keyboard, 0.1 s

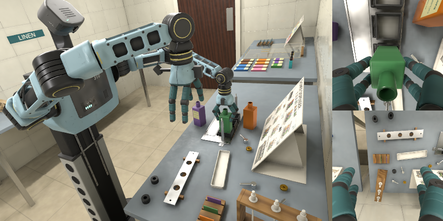R 17 283 551, 0 100 0, 47 0 88, 112, tips 19 -66 131, 19 66 131, -19 66 131, -19 -66 131. L 212 573 936, -1 100 -1, 87 0 -49, 48, tips 19 32 130, 19 -32 131, -19 -33 131, -19 31 131. Base. Camera 686, -8 46 89, 99 17 0

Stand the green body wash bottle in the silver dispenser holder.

L> x13 thumb 0 8 1 index 0 -17 3 middle 0 -17 3 ring 0 14 3
